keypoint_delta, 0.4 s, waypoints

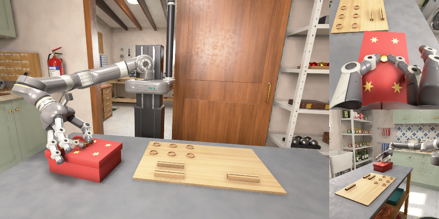R -283 268 573, 74 64 -20, -26 0 -96, 15, tips 0 -21 176, 30 95 176, 0 18 178, -30 94 176. Camera 370, 1 24 97, 100 -3 0

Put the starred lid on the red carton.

R500506500496499486504499514t500510497i500500500m500484494r500500500
